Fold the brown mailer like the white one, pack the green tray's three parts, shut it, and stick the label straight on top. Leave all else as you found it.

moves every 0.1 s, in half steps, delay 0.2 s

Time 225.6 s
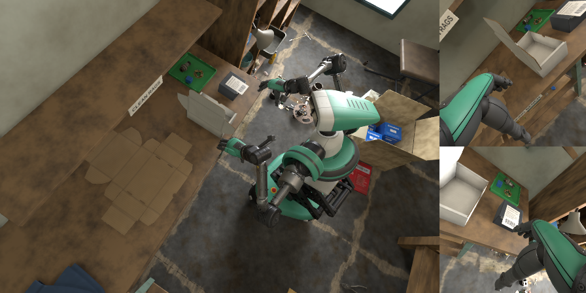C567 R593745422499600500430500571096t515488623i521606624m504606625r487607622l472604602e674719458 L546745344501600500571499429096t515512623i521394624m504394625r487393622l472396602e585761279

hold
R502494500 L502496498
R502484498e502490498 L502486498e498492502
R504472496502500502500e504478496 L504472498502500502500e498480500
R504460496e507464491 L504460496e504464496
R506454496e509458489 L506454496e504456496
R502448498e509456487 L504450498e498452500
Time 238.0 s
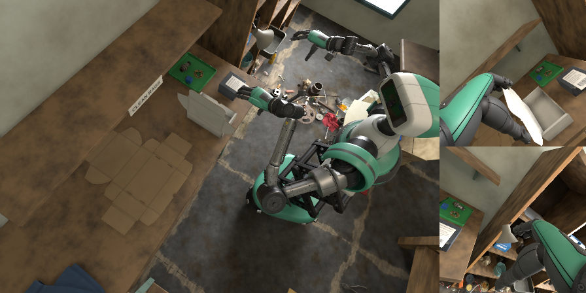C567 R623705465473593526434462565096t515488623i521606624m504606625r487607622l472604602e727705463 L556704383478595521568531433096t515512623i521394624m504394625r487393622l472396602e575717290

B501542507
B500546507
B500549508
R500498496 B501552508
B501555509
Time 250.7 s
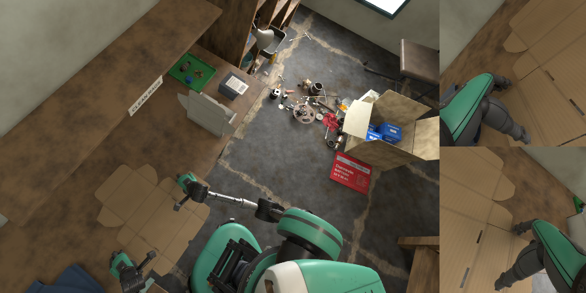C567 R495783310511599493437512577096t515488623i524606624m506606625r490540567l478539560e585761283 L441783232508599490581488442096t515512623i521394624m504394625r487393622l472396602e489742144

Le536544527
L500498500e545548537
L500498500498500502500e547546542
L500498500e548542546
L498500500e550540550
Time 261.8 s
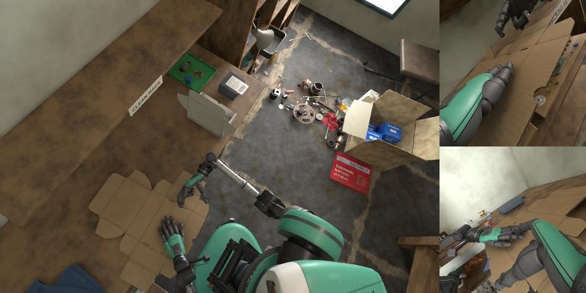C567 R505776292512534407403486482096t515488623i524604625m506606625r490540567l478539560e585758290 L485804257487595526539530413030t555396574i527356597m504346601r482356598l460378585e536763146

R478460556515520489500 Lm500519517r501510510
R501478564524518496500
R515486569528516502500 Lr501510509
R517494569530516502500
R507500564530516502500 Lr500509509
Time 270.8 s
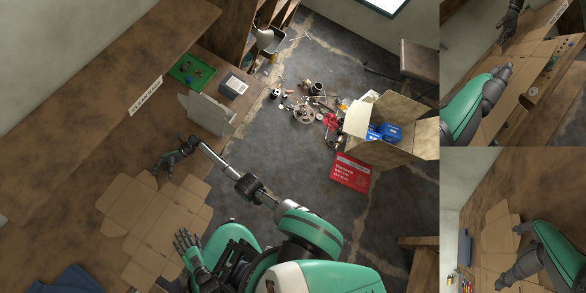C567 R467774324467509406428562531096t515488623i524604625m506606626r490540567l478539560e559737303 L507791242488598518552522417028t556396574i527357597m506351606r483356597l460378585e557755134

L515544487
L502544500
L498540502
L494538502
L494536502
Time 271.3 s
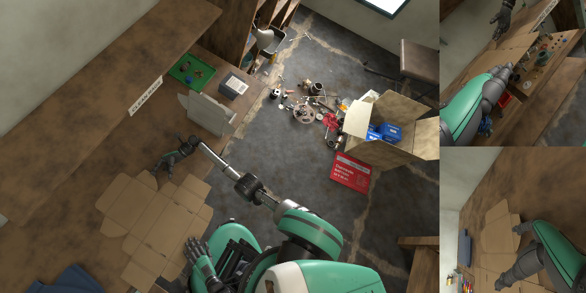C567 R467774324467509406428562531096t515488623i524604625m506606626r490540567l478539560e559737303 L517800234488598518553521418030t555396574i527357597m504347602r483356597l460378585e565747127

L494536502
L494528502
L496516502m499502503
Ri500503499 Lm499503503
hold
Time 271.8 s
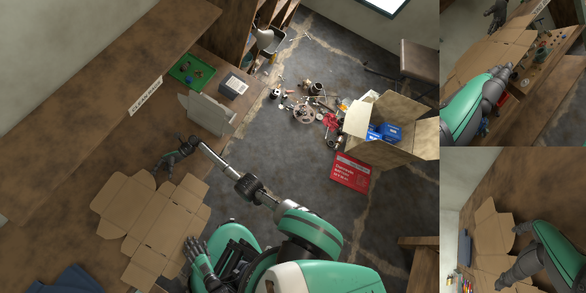C567 R467774324467509406428562532096t515488623i524604625m506606626r490540567l478539560e559737303 L515808235488598518552522418030t555396574i527357597m505345600r483355597l460378585e564749129

R500500500i500504499 Lm499502502
L500500500498500498500m499503503
R506498498496504494500 Lm499503504
R514496497487512485500i499503499
R516494495480518477500
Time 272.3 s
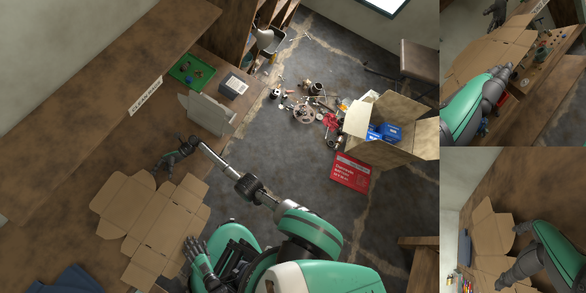C567 R467774324467509406428562531096t515488623i524605624m506606626r490540567l478539560e560737303 L515809235488598518552522418030t555396574i527357597m505346600r483355597l460378585e564749129

R509494493478518476500i499502499 Lm499503503
R502496494478514474500i500499501 Lm499501501
R498498496478512474500
R494498498480514473500 Lm500499499
R494498496480514473500
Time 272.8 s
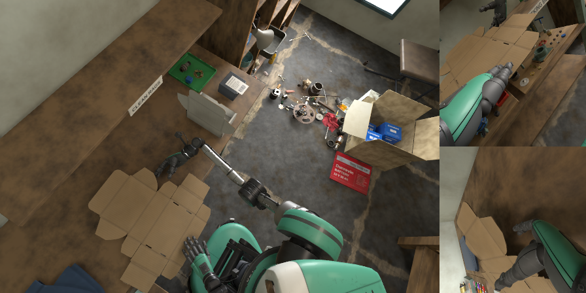C567 R469772323455502411446579529096t515488623i523608624m506606626r490540567l478539560e565744300 L515809235488598517553521418029t555396574i527357597m504348604r483355597l460378585e564749129

R493498492480512473500 Lm500499499
R491498489480512475500 Lm500499499
R482498475485510483500
R472500452493504492500e501510490
R465500437e507512491
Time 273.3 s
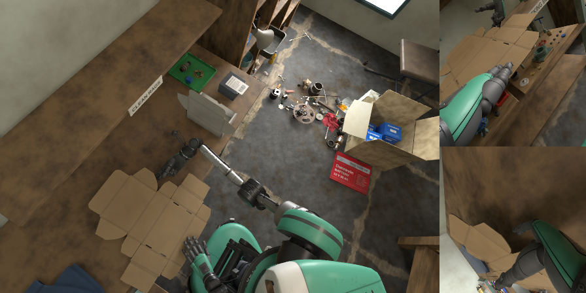C567 R467772322444497417469594518096t515488623i523605625m506606626r490540567l478539560e564744299 L515809235488598517553521418030t555396574i527357597m504347602r483355597l460378585e564749129

R463498433e508510495 Lm501500499
R472500446e504506496 L500486498
R486500473e502502500 L500460494500502500500
L497438492500506500500m500501501
L494432494500506500500m499500501
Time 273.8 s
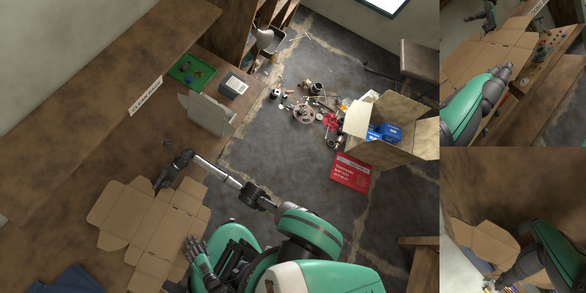C567 R458772307443497418473595516096t515488623i523605625m506606626r490540567l478539560e565747297 L515807235488598517553521418030t555396574i527357597m505347601r483355597l460378585e563748128

L473442514500504500500
L445460540
L424474558
L417482565
L422494560
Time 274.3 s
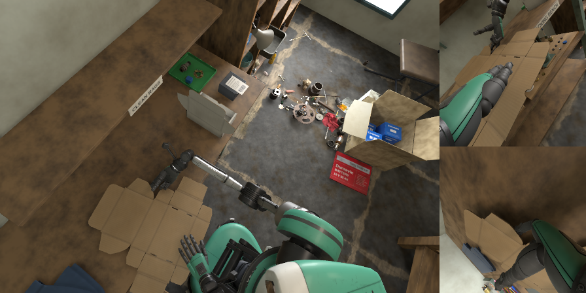C567 R458772307442497418473595516096t515488623i523605625m506606626r490540567l478539560e565747297 L507793239489598518549521416030t555396574i527357597m504347602r483355597l460378585e552755132

L438508549
L453522536
L466534523
L479542514
L492546505
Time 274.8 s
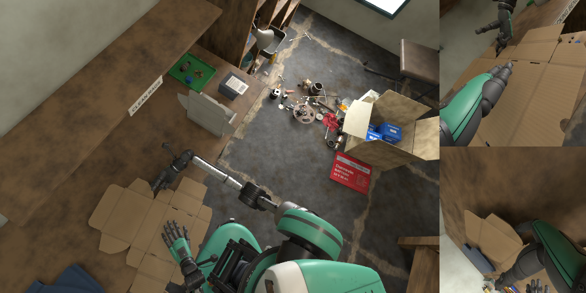C567 R458772307442497418473595516096t515488623i523605625m506606626r490540567l478539560e565747297 L491794252489598518549521416030t555396574i527357597m504347602r483355597l460378585e540762145

L500550498
L502552494m501500500
Ri501501500 L504546494r500500501
L504536494i499503504r499503505
L502530496i499504505l500499500
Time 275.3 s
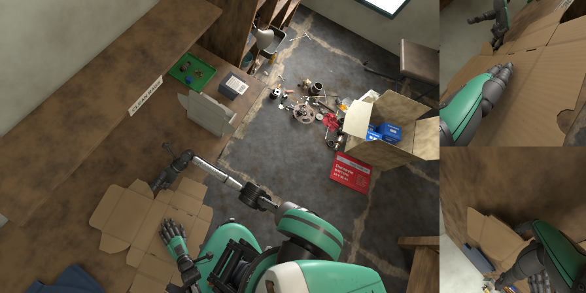C567 R458772307442497418473595516096t515488623i523606624m506607625r490540567l478539560e565747297 L488804254487597521549524416034t555396574i527354593m504342596r483353594l460378585e540762146

L502526496i499505507r499505506l501501502
Lt498499501i500506508m501506508r499505507
Li500507509m501507509r499506507l501502503
Rm500499500 Lt499500501i499509511m501508510r499506507
R498498500i500499501 Lt500500501i499510511m501509511r499507508
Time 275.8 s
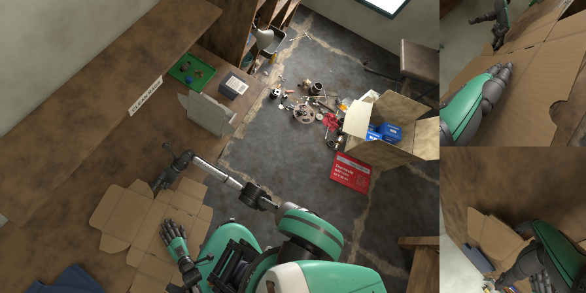C567 R458772307442497418473595516096t515488623i524607624m506607625r490540567l478539560e565747297 L488805254485596524549528417035t555396574i527352590m504340594r483351592l460376584e541762145

Lt501501500i499510511m501510511r499508509l501504504
Li499510511m501511512r499508509l501504504
Rm500498500 Lt501500500i499509510m501511512r499508509l500503503
R498500500m500499500 Lm501511512r499508509l500501500
R498500500500500498500t500503501i500498501m500497500 Lt499499500i499509510m501512513
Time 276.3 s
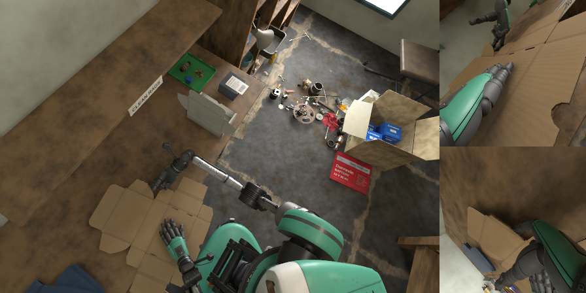C567 R458771307442497418473595516096t515488623i524606624m506607625r490540567l478539560e565747297 L488805254484596524548529417034t557397574i527354593m504343596r482352594l460378586e541762145

R492502501502500498500t500505501i500499500m500495500 Lt500500499r499508509l500500499
R488502503504502496500m500495500 Lt501500500i499510511m501513514r499509510
R484504503506502496500t500505500m500501500e495490512 Lm501513514l500499499
R484504501506502496500t500506500i500501500e495488514 Lm501513515r500510511l500499500
R484506503506502496500t500506500 Li500511512m501514515r500511511
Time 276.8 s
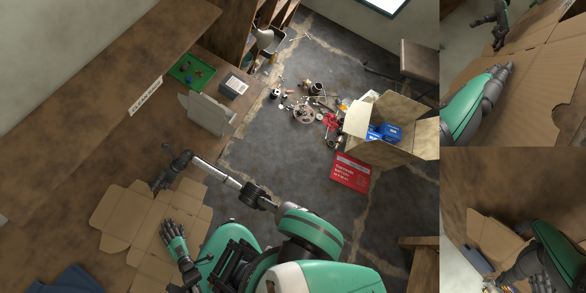C567 R457772307442499419475595517096t515492624i524604625m506603625r490540567l478539560e565746297 L488805254484596524548529417033t558397574i527354594m504343597r482353595l460378585e541762145

R484504503506502496500t500506500 Lt498499500m502516516r500511511
R484506503506502494500t500506500 Li499512512m502517517r500511511
R486504503508502493500t500507500 Lm502517517
R490504503508502495500t499508500 Lt501500500m502517517
R494506500506502496500t499510500 Li499511511
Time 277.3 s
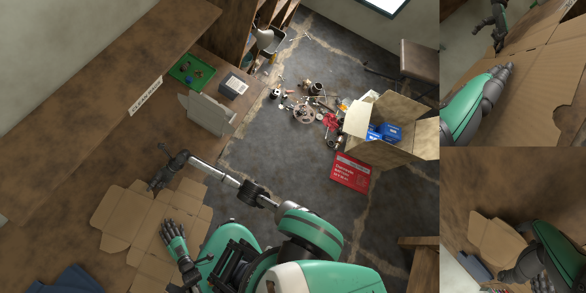C567 R453773308441506420479595523089t516502624i524606624m506606625r490540567l478539560e562743299 L487804254484596525548530418031t556396574i527356596m504345600r482355597l460377585e541762145

R494506500506502496500t500513500 Lm502517516
R494506498506502496500t500513500
R494506498506502496500t500511500 Lt499500500
R494506500506502494500t500508500 Lm502517516
R496506500508502493500t500506500
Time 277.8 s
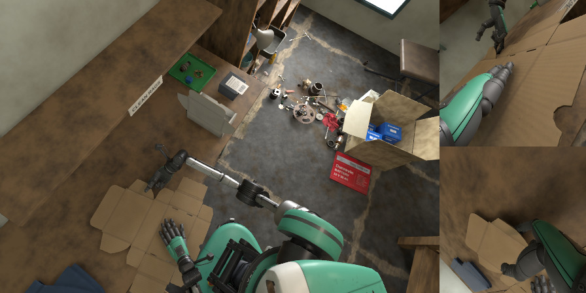C567 R452775308440514422484594529071t515520624i524605624m506606625r490540567l478539560e561742299 L487804255484595525548530418030t557396574i527357597m504346601r482356598l460377585e541762145

R496506500508502495500t500504500 Lr500509509
R496508500506502496500 Lm502518515
R496508502506502496500m500501500 Lr500508509
R496508502506502494500 Li499510510m502517515
R496510502506502494500 Lm502518516
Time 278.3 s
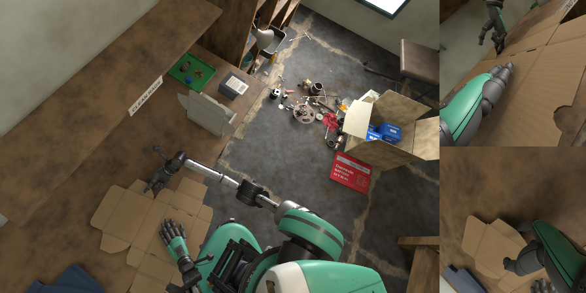C567 R451776307439521423488593534062t515527624i524605624m506602626r490540567l478539560e561742299 L487804255484595525548530418030t556396574i527357597m504346601r482356598l460377585e541762145

R496510500506502496500t500496500m500502499 Lr500510510
R496510502506502496500t501504499i500495502m500498500r500500499l501500499 Lr500511510
R496512502506502494500t502516495i499489503m500493500r500500497l501500497
R496512502506502494500t503528490i499483504m499488500 Lm502519517r500509509
R496510500506502496500t503527489i499483503m499487499r500500497l501500497 Li499510509r499508507
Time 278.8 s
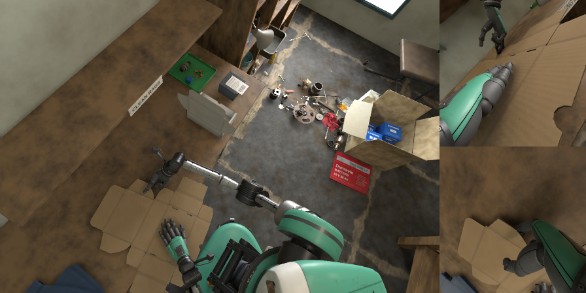C567 R451777308439527426493591540059t515526624i524604625m507597626r490540566l478539559e560742299 L487804255484595525548530418030t556396574i527357597m504346601r482356598l460377585e541762145

R496506500506502496500t502518492i499486500m499489498r500500497l501500498
R496506502t500509497i500489499m500491498r500500497l501500498
R496506502502500498500i500493498m500493498r500500497l500500498
R498506502t500504501i500494498m500494499r500500497l500500498 Li498510510r500508508
R498504504t500511498i500488496m500488497r500501497l500500498
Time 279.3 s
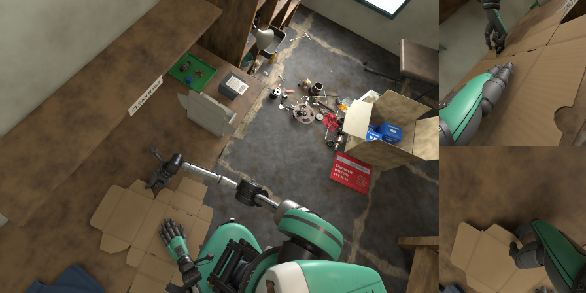C567 R450780308439534429498590544005t518559613i523580628m506578624r490540561l479539555e560741299 L487804255484595525548530418030t556396574i527357597m504346601r482356598l460377585e541762145

R498506504t500511498l500501498
R496506504t501512496i500490497m500490497r500501498 Li499509509m502519518
R496506502t501512496i499489497m500488497r500501498l500501499
R496508504i499488497l500501499
R496510504500500500500t501511494i499487497m500487496r499501499 Lm502519517
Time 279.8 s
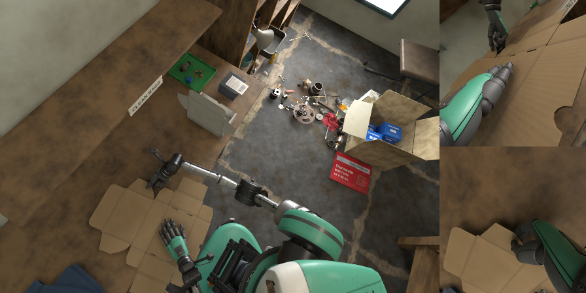C567 R450781309439534429498589545000t518565615i523576625m506574624r490540557l479540552e559741299 L487804255484595525548530418030t556396574i527357597m504346601r482356598l460377585e541762145

R496512504t501511493r499502499l500501499 Lm502518517
R496512504 Lr500508509
Rt502512492m500488495
R496512504 Li498509509m502518516r500508508
Lr500507507
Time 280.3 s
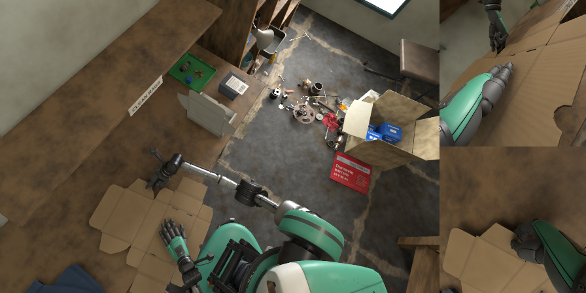C567 R450781309439535429498589546000t517566616i523576625m506574625r490543556l478542551e559740299 L487804254484595525548530418030t556396574i527357597m504345601r482355598l460377585e541762145

Rt502513492
Lm502520517r500507508
Rt502514491i500487498 Lm502521518
Lr500507507
R496510504 L505532490r500507508
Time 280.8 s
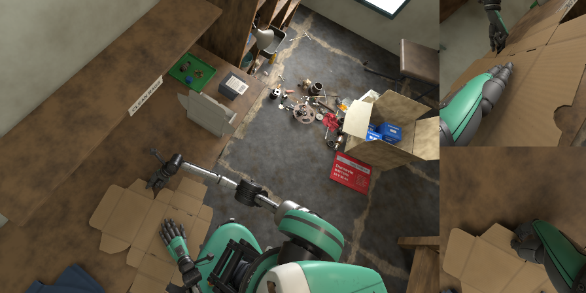C567 R450781309439536429499589546000t517566617i522576625m506574625r490543556l478542551e559740299 L487804254484595525548530418030t556396574i527357597m504346601r482355598l460377585e541762145

R498504502 L505510490i499509509r500507507
R500494502500500502500t502515490 L505484492m502521518r500506506
R502486502m500486494 L504464494r500506505
R504480500502500504500 L506454500i499506505r500503502
R504484500 L512460519494504494500i500495495m500513510r500496496
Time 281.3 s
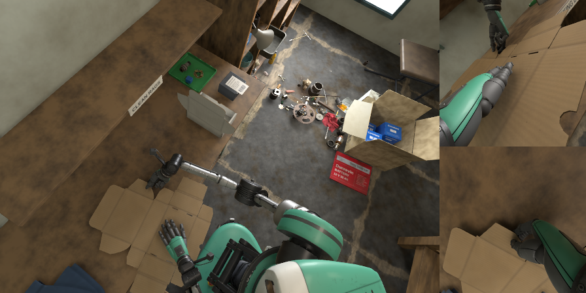C567 R450781309439536429499589546000t518566616i523577626m506575625r490543556l478542551e560741299 L488800254486597522549525417023t556396574i526363604m506353609r483362605l460377585e540762145

L517474541496508496500i501492492m499507504r500492492
R500502500498500500500 L516486551496510498500i501492492m499489492r500492491
R502502504t502515489 L516490551498510500500i501496496m499483487e475508538
R508500519500504500500 L510494531r499496496e479504520
R515500537500510500500 Lm499491491
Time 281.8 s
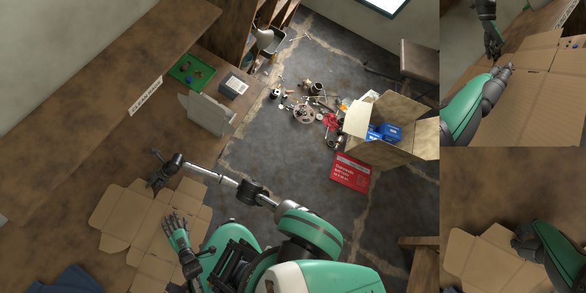C567 R451778309438535430498588547000t518567616i523577626m506575625r490543556l478542551e561742300 L491793262490598518545521413022t556396574i526358598m505361615r483359603l460377585e536764152

R518500547500512500500 L502500500m499494493
R520500549500512500500 Lr500497496
R518500549500512500500t502516488 Lm500498498r500497496
R518500549500512500500
R518502547500512500500 Lr500497497
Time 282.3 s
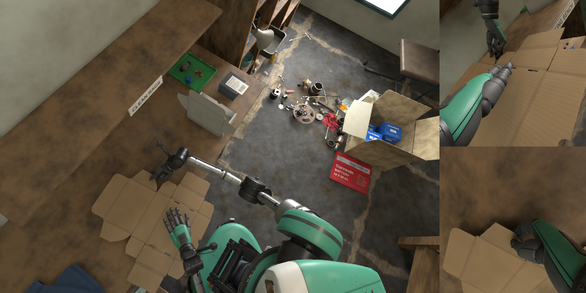C567 R455778320432535435502588547000t518567616i523577626m506575625r490543556l478542551e564742302 L492792265490598518543521412029t556396574i527357597m504347602r482357600l460377585e534765155

R518502547500512500500 L500504500
R518500547500512500500 L500524498
R517500543500510500500 L502544498r500499498
R512500527t502517487 L502552498r500500499
R505500510500502500500e505494508 L500550496r500501500
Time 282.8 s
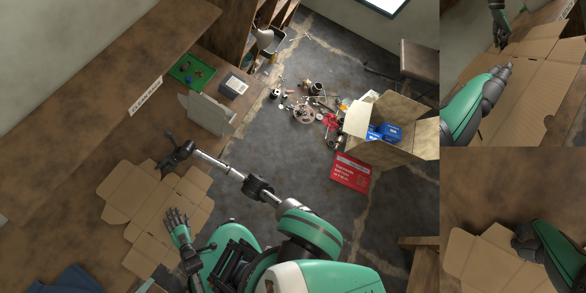C567 R460778334425535444507588546000t518567616i523577626m506575625r490543556l478542551e568741306 L492797264490598518543521412030t556396574i527357597m504347602r482355597l460377585e534765154

Re502496506 L500548496
L500550494
L502542494r500501502
Li500504504m500504506r500502503
L500528496i500504505r500503505
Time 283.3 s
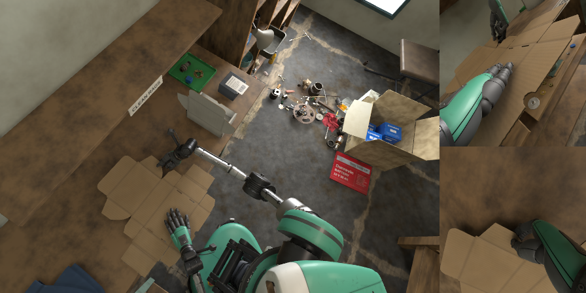C567 R460778335425535445507588547000t518567616i524577626m507576625r490543556l478542551e569741307 L492805264488597523543526413035t556396574i527352591m504341594r482351592l460376584e536764153

Rt503518487i498486498m499483494 Lt499500500i500507509m500506509r500505506
R500498500500498502500 Li500508510m500509511r500507509l500502502
R506490498503492512500 Lt501500501i500509511m500510512r500509511l500502503
R512480495508486521500 Lt502501501i500509511m500510512r500507509l500502503
R515474493512484527500 Lt500500501i500509511m500510512r500508510
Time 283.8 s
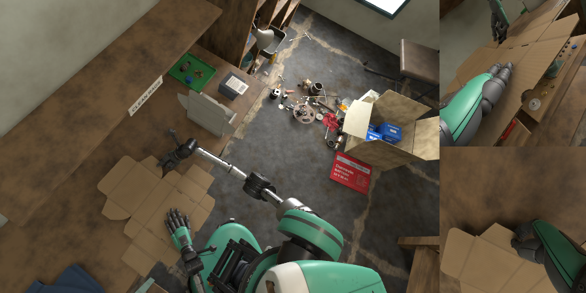C567 R461778335425535444505588547000t518568616i523578626m506577625r490543556l478542551e569741307 L492805265486596525542528414035t555396574i527352591m504341595r482351592l460376584e537764152

R517474493512482529500 Li500508509m500511512
R517474493512482529500 Lt499499500i500509511m500512513
R519474490510480527500 Li500510511m500512513r500508509
R521472488510478527500 Li500510512m500514515
R525470488510476527500 Lt498499500i500510511m500515515r499508509l501501500
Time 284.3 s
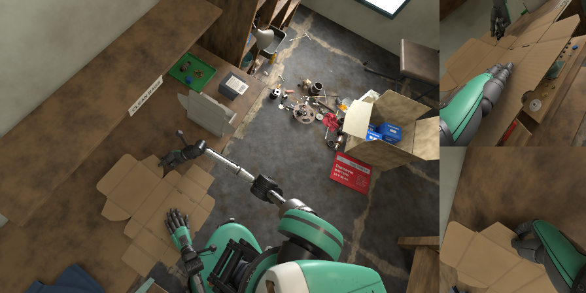C567 R465771332427523436477580556000t518568616i523578626m506577626r490543556l478542551e579746306 L492805265486596525542529414033t556396575i527354593m504343597r482352594l460377586e537764152

R527472486510476527500 Lt501500500i500511512m500513514r499508509l501501500
R527474484510476525500 Lr500509509l500500499
R529476484514476523500 Li500511511m500513514l500499498
R531478482518476523500t505518486m499480492 Lt499500500m500514514r500509509l500499497
R532482479520478523500 Lt499500500m500515515r500510509l500498496
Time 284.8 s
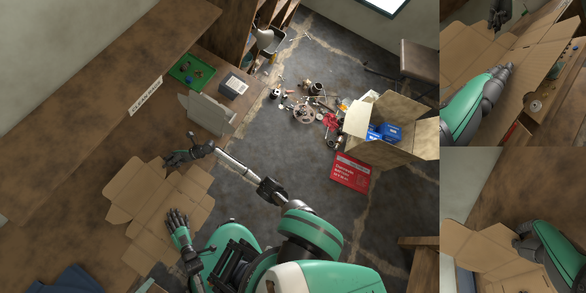C567 R472763328437514424448565556000t516568615i523578626m506579626r490543556l478542551e586750304 L492804265486596526542529414032t556396574i527355595m504344599r482354596l460379588e537764152

R532484479520478523500 L503534490m500515515l500497495
R532488479520480523500 Lm500516515l499496494
R532492479520480523500 Li499511510m500516515r500510510l499497496
R534494479522482520500t508517486i499487498m499478491 Lm500516516l499498498
R534496477524482520500 Lr500510510
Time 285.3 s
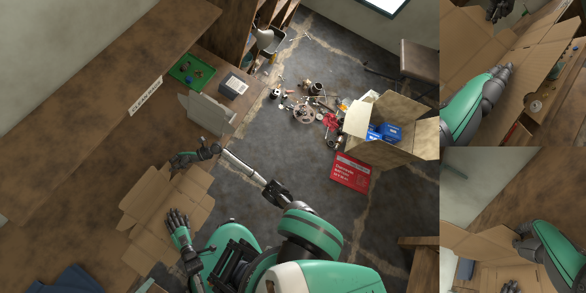C567 R482759322448516416426541554000t515568615i523577626m507580626r490543556l478542551e593753302 L492804265486595526542530414031t555396574i527356596m504345600r482355597l461378586e536764152

R536498479524482522500 Lm500516516
R533500481520484521500 Li499511511r500510510l500499498
R521498488513490513500 Lm500516515l500499499
Rt509518487i499489498m498476491 Ll500501501
hold
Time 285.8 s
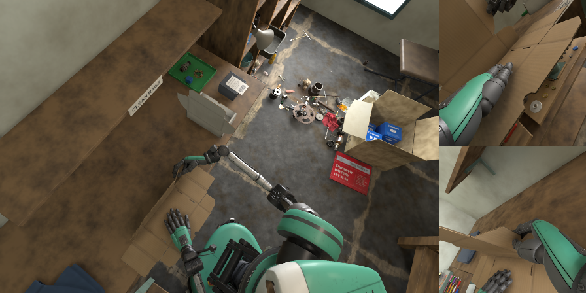C567 R491759316457523413413515547000t515568615i523576626m507581626r490543556l478542551e600756297 L492804265486595526542530414030t555396574i527357597m504345601r482356598l460376584e536764152

Lm500517515r500509509l500501501
hold
Rt510517487 Li499510510
R500500502502500500500 Lr500508508
R513504491509506507500
R529510482515512515500
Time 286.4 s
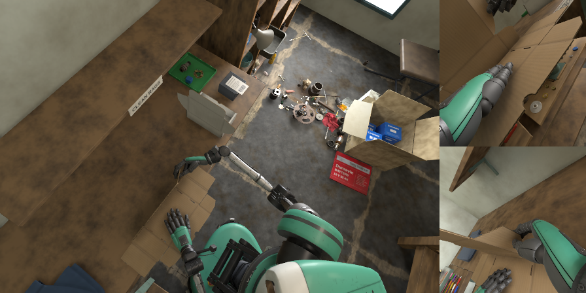C567 R492759316457524413412513547000t515568615i523576626m507581626r490543556l478542551e601756297 L492804265486595527541530414030t555396574i527357597m505346601r482356598l460377585e536764152

R536516475520516519500 Lm500517516
R538518475520516521500t511517486i498490498 Li499509509r500507508
R538522475520516521500
R536524475520514521500 Lm499518516
R536530477520512521500 L501536490481500489500r500507507
